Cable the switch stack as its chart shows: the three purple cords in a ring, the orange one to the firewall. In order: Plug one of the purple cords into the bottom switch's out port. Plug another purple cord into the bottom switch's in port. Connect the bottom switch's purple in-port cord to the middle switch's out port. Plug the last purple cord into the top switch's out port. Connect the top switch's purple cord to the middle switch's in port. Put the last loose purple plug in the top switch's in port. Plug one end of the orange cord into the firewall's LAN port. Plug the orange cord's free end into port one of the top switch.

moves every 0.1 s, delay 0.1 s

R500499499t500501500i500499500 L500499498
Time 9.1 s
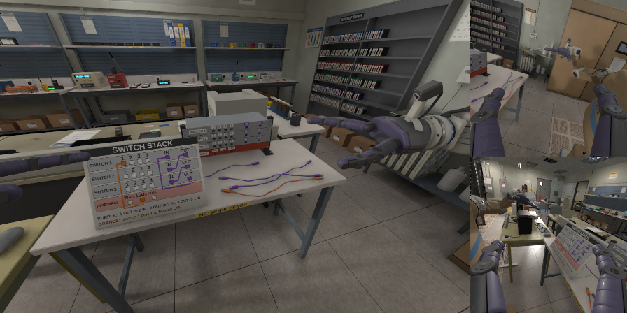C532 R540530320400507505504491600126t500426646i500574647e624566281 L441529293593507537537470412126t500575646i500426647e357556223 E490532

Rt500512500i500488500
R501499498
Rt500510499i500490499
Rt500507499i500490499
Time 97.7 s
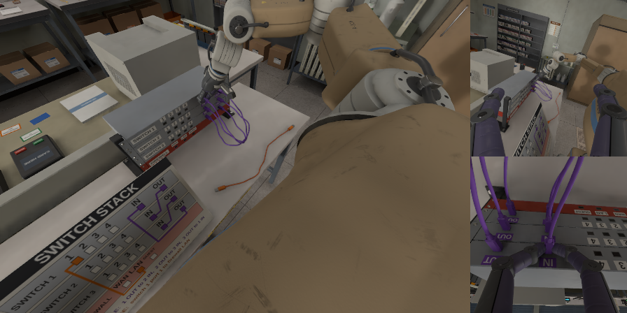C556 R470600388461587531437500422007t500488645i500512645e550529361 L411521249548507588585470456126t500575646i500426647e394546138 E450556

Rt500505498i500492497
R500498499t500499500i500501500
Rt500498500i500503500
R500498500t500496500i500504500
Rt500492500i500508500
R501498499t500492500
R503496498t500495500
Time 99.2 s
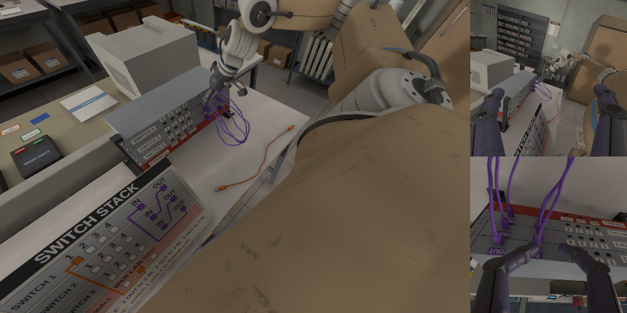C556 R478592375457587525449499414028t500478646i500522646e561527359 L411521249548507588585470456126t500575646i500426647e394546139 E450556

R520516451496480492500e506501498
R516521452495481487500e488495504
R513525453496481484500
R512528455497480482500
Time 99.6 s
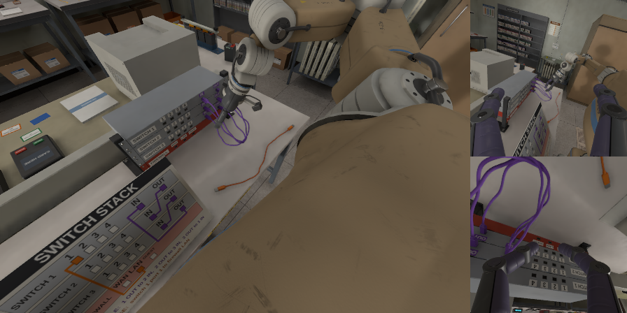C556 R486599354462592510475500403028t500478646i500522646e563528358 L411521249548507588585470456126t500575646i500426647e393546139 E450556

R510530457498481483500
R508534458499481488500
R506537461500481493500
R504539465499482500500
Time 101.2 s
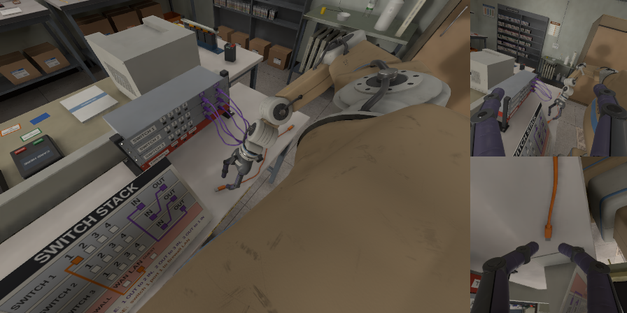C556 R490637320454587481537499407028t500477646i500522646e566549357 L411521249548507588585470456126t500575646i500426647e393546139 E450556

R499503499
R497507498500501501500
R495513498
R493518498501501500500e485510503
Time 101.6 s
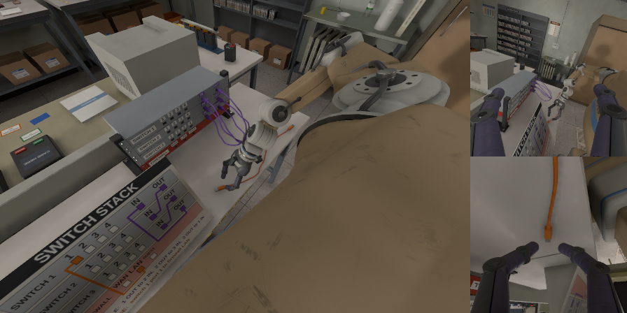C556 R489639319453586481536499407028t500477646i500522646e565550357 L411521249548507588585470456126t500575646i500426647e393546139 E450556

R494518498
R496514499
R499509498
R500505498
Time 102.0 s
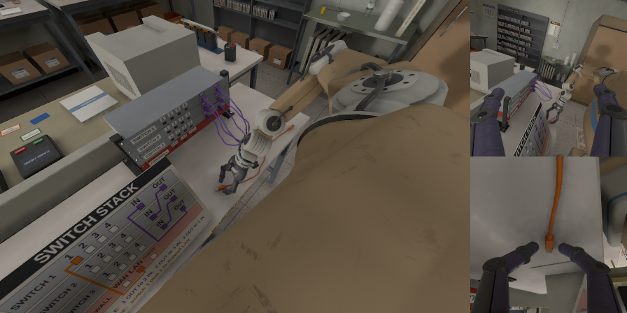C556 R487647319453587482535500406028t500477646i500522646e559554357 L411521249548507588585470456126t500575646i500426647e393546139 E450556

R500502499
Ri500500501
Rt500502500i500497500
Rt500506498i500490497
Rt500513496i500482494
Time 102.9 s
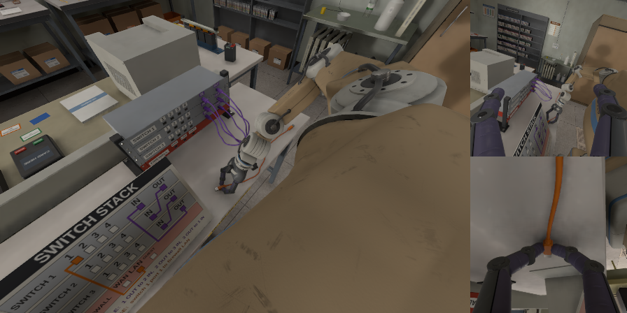C556 R486648318453587483535500406007t500487643i500510643e558556357 L411521249548507588585470456126t500575646i500426647e393546139 E450556

R501499500t500509497i500487495
hold
Ri500485494
Rt500513495i500480491
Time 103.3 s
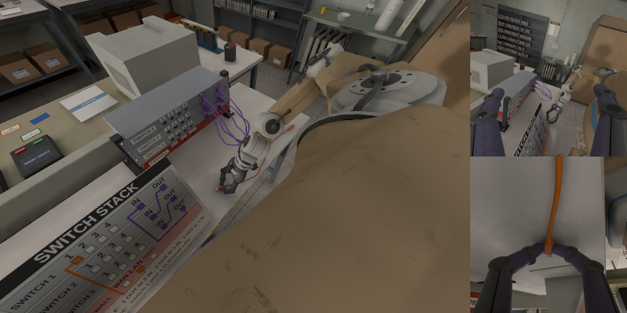C556 R486648319453587483535500406008t500487644i500512644e559556357 L411521249548507588585470456126t500575646i500426647e393546139 E450556

R501499500t500509496i500485493
R501496500500501501500t500512495i500481492
R500492500500502501500i500482492
R498487503500505500500t500511496i500484493
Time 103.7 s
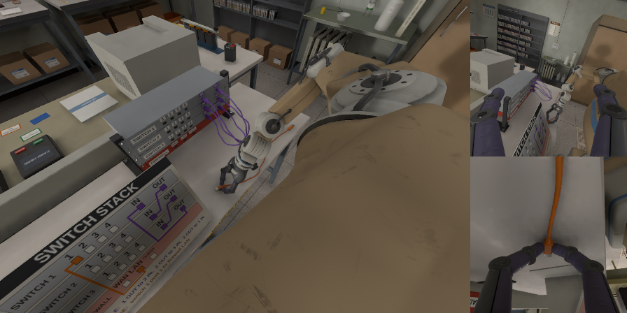C556 R487648319453586483535500406008t500487644i500511644e559555357 L411521249548507588585470456126t500575646i500426647e393546139 E450556

R494484508501509500500
R488482515501515500500
R484483521501519500500
R479485528501523501500
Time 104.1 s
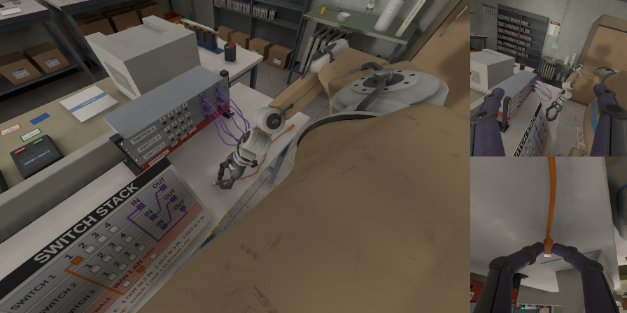C556 R483642323451586490521501402008t500486645i500511644e559553357 L411521249548507588585470456126t500575646i500426647e393546139 E450556

R476488531501526501500
R474489533501527500500e468496506
R474489533502527500500t500515493i500479490
R474490532502526500500t500518491i500475487
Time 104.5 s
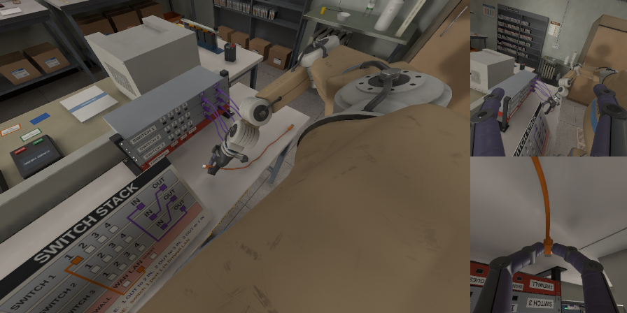C556 R473636337450586510484502401008t500486645i500511644e551552359 L411521249548507588585470456126t500575646i500426647e393546139 E450556

R475491531501525500500t500521489i500471483
R476492529501523499500t500523487i500468480
R478494525501519499500t500526485i500465477
R481497519501514500500t500527484i500463475
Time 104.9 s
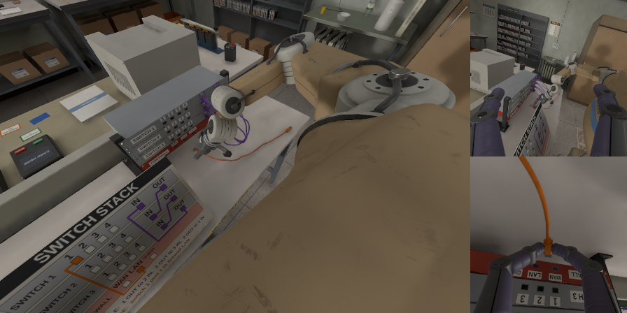C556 R462633351458586528450504413007t500487644i500511644e535550360 L411521249548507588585470456126t500575646i500426647e394546139 E450556

R486499513501510500500
R491500509501506500500t500522488i500469481
R495500505501503500500t500516493i500477488
R498499502500502500500t500510496i500484493
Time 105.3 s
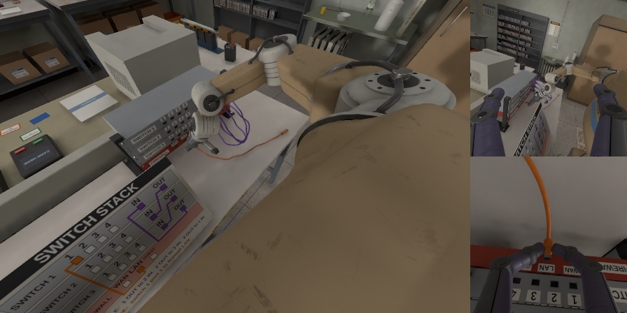C556 R455633358463586536437505423007t500487644i500511644e526550358 L411521249548507588585470456126t500575646i500426647e394546139 E450556

Re495497499
Rt500511495
R501499499
hold
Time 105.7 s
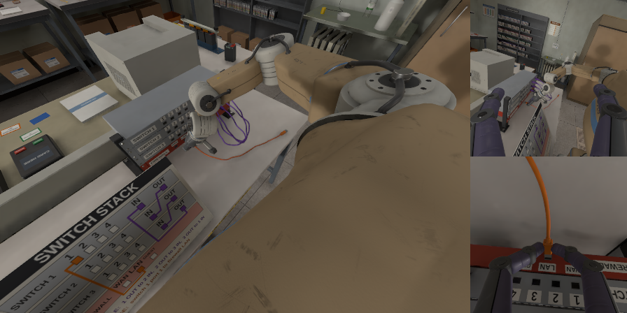C556 R455633358464586537436505424008t500486645i500511644e524550358 L411521249548507588585470456126t500575646i500426647e394546139 E450556

R501499500
R499499501499501500500
R498499502497502500500
R496499503497503500500
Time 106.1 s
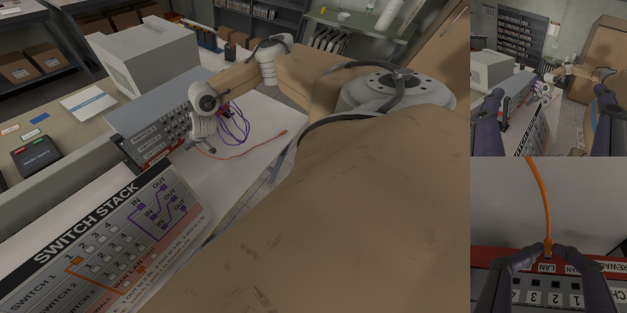C556 R454633359464586536435504424008t500486645i500511644e524550358 L411521249548507588585470456126t500575646i500426647e394546139 E450556

R496499503497503500500
R496499503498502500500
R497498504
R497498504
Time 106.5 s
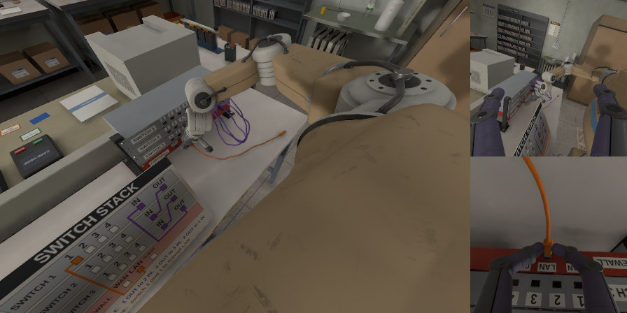C556 R452633360466588534432502426008t500486645i500511644e522550358 L411521249548507588585470456126t500575646i500426647e394546139 E450556

R497499503
R498499502
hold
hold
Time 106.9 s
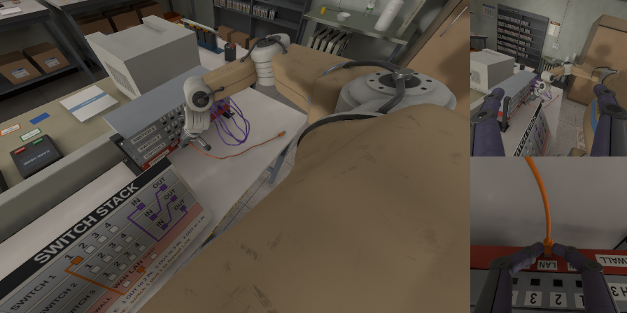C556 R450633361466588534432502426008t500486645i500511644e521550357 L411521249548507588585470456126t500575646i500426647e394546139 E450556

hold
R500499501
R499499502
R497499503t500513494i500482492
R496499504t500517492i500478489
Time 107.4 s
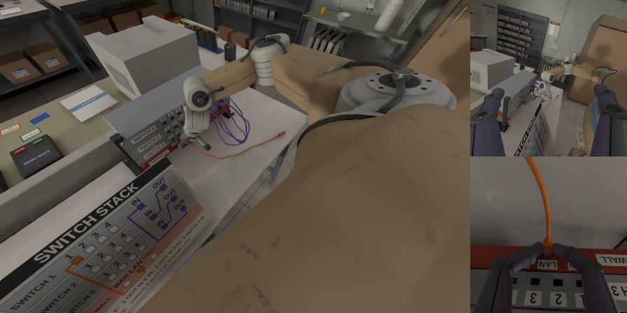C556 R450633362466588534432502426008t500486645i500511644e521550357 L411521249548507588585470456126t500575646i500426647e394546139 E450556

R496500504t500520490i500474485
R495500505t500522488i500470482
R495499506t500525486i500466479
R496499504t500527484i500463475
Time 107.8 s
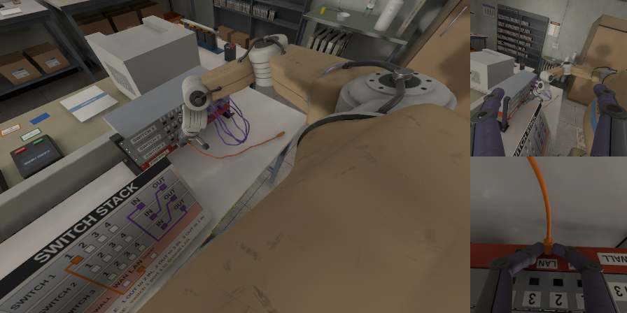C556 R448633363466588534432502426007t500487644i500511644e519550357 L411521249548507588585470456126t500575646i500426647e393546139 E450556

hold
R497499503
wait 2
R499499502
R500498500
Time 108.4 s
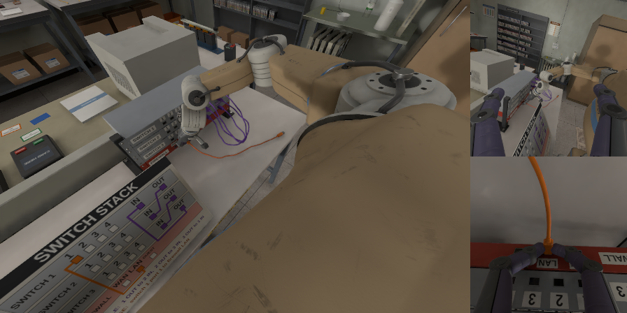C556 R448634364466588533433502426007t500487644i500511644e519550357 L411521249548507588585470456126t500575646i500426647e393546140 E450556

R502498499
R503498498
hold
Rt500524486i500466478
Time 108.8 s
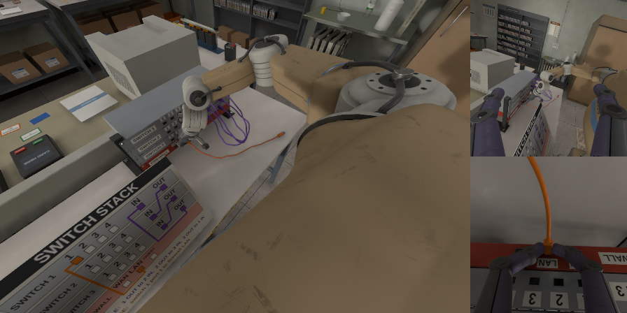C556 R449633363466588534432502426007t500487644i500511644e520550357 L411521249548507588585470456126t500575646i500426647e394546139 E450556

Rt500525485i500465477
Rt500527484i500463475
Rt500521489i500471483
Rt500507497i500489496
R502498499t500499500i500501500
R501498500t500497500i500503500
Rt500496500i500504500
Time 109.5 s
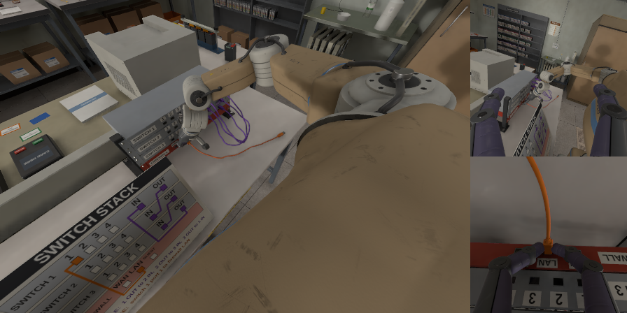C556 R449633363465587534432502426009t500486645i500512645e521550357 L411521248548507588585470456126t500575646i500426647e394546138 E450556

R501499500
R502498499i500503500
R503495498t500498501i500504501
R505490498t500497501i500505501
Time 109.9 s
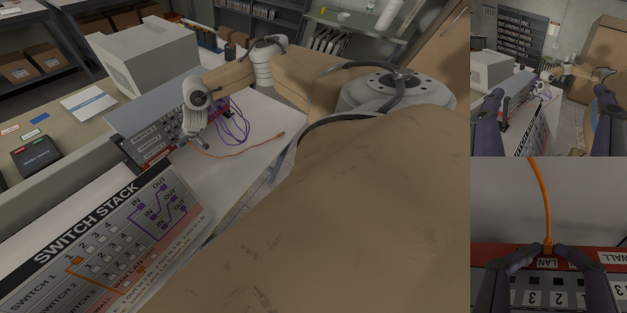C556 R449633363466588534432502426017t500482645i500515645e520550357 L411521249548507588585470456126t500575646i500426647e394546139 E450556

R507483497500502500500t500497501i500505502
R511475496500504500500
R517466498500507500500t500498501e503478505
R524459501500512500500i500501500e501465505
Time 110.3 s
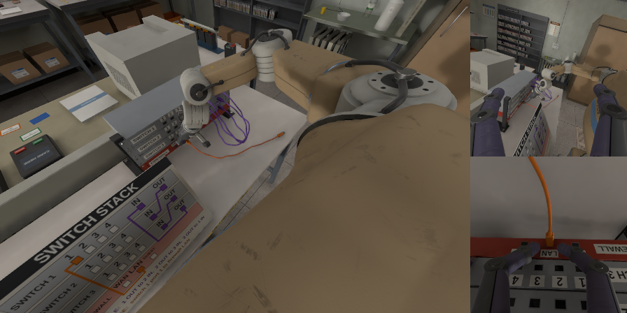C556 R451626361466587535430502428025t500479646i500521646e522547358 L411521249548507588585470456126t500575646i500426647e394546139 E450556

R531455504500517500500t500499500i500501500e501453502 Le499500501
R536453507500520500500e502444499
R539453509500522499500e505441495
R541454510500523499500e509442491
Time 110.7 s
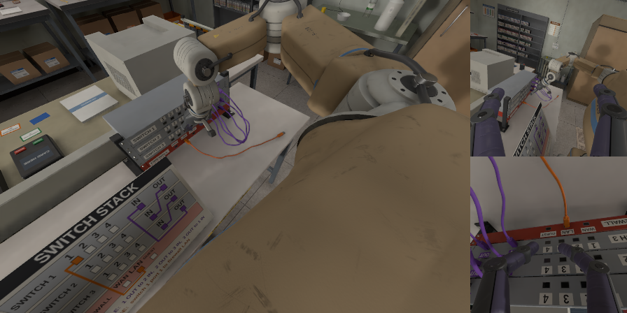C556 R464608363473587542416500445027t500478646i500522647e524528359 L411521249548507588585470456126t500575646i500426647e394545139 E450556

R545460511500524499500e514448489
R548470511500524499500e519457489
R552482512500523499500e522465489
R556492514500523499500e525476492
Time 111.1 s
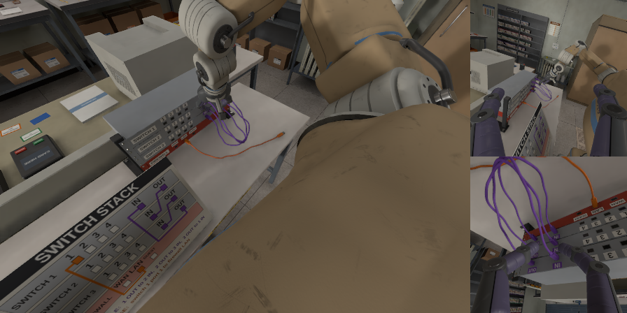C556 R482592368488587548403500476028t500478646i500522647e531506356 L411521249548507588585470456126t500575646i500426647e394545139 E450556

R558500515500523500500e529492498
R559506514500523500500
R556513513500523499500
R552521513500523499500
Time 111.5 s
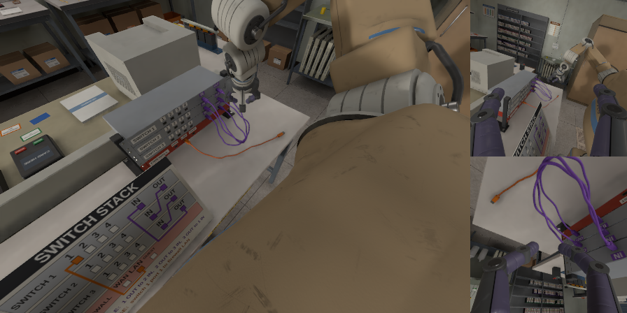C556 R507591374504587549400500510028t500478646i500522647e544502354 L411521249548507588585470456126t500575646i500426647e394545139 E450556

R545531512500523499500
R540539510500522499500
R538545509501522500500
R536547509501522500500e507537508
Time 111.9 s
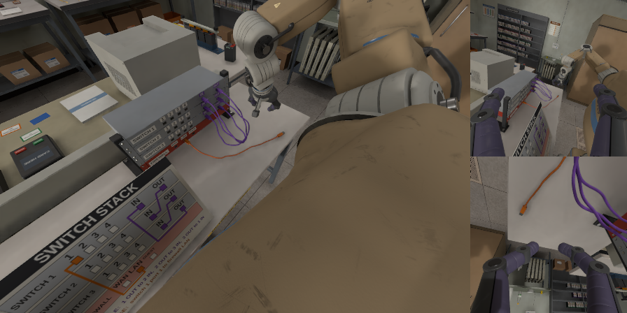C556 R527605379522587544410501543028t500478646i500522647e552512358 L411521249548507588585470456126t500575646i500426647e393545139 E450556

R535547508501522500500e506537506
R532546508501520500500e506537504
R526540507501517501500e507533502
R521534506500513501500e504527500 Le499501502
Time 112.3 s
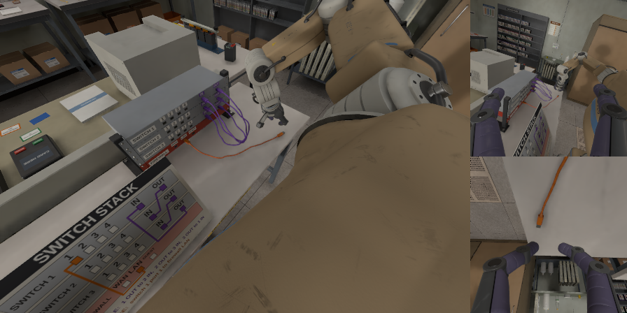C556 R543626383536586536429501570028t500478646i500522647e555528360 L411521249548507588585470456126t500575646i500426647e393545138 E450556

R513523503500508500500e502519500
R506513501500505500500
R502505500
hold
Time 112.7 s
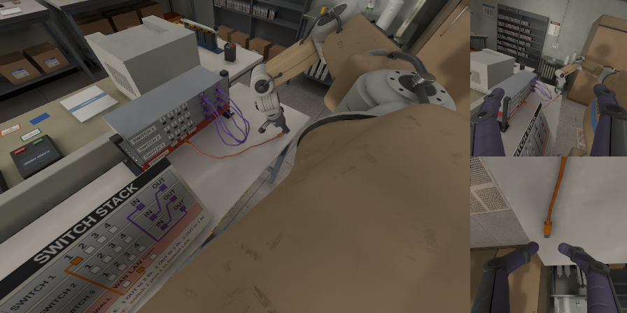C556 R549637385541586530440501580028t500478646i500522647e556537360 L411521249548507588585470456126t500575646i500426647e393546139 E450556

hold
hold
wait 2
R500499498
hold
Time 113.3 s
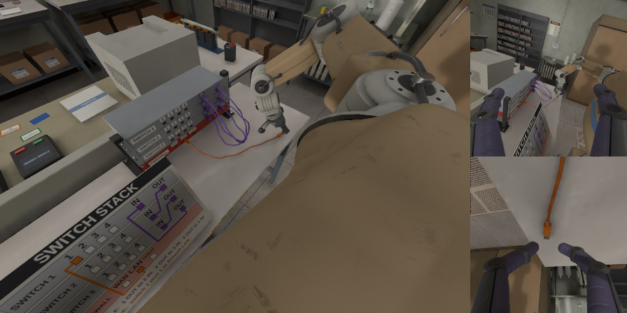C556 R549637385540586530440501580028t500478646i500522647e556537360 L411521249548507588585470456126t500575646i500426647e393546139 E450556

hold
hold
R501503500
R503507500501501501500
R504513500501502501500e500512499
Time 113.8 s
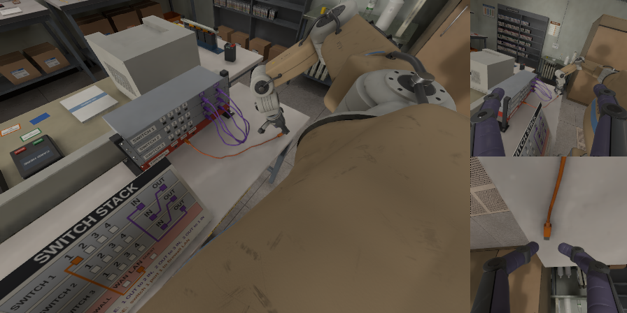C556 R549638385540586530440501580028t500478646i500522647e555538361 L411521249548507588585470456126t500575646i500426647e393546139 E450556

R505517501500502501500e501517498
R505517501e500515498
R504514501e498510499
R502509500500500500500e499509499
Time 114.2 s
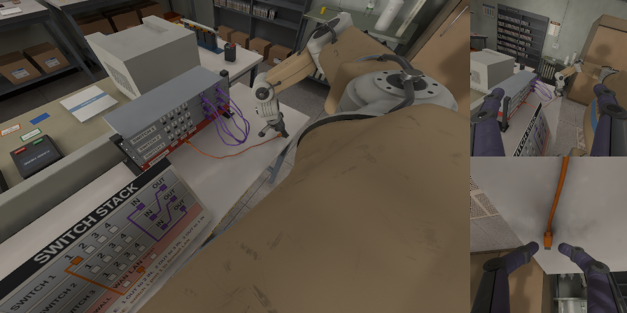C556 R551646385541587529442500582028t500478646i500522647e556543360 L411521249548507588585470456126t500575646i500426647e393546139 E450556

R501504500e500507499
R501501499e499502500
hold
hold
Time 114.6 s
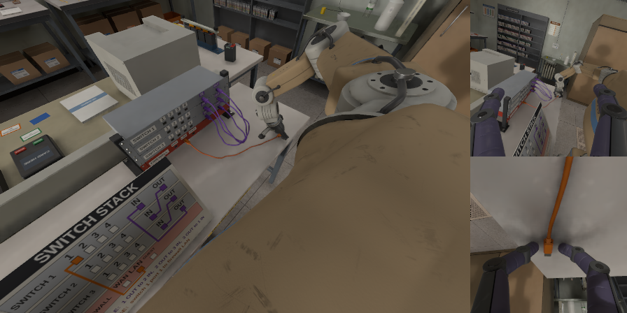C556 R551648386541587529442500582027t500478646i500522646e556546360 L411521249548507588585470456126t500575646i500426647e393546139 E450556

Rt500504500i500496500
hold
hold
Rt500504500i500495500
Rt500504500
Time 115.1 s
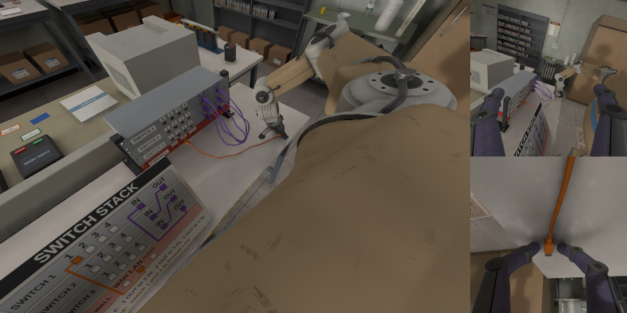C556 R551648386541587529442500582023t500480646i500520646e556546360 L411521249548507588585470456126t500575646i500426647e393546139 E450556

Rt500505500i500496500
Rt500505500i500495500
R500501501t500505500
Rt500505500i500495500
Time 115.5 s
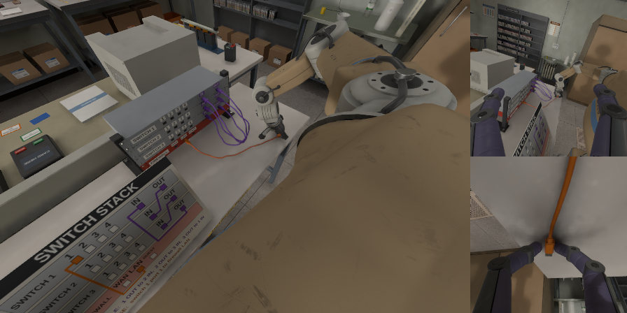C556 R552648386541587529442501582016t500483646i500515646e556546360 L411521249548507588585470456126t500575646i500426647e393546139 E450556

Rt500506500i500495500
Rt500506499i500498500
Rt500513494i500484492
Rt500524487i500468480
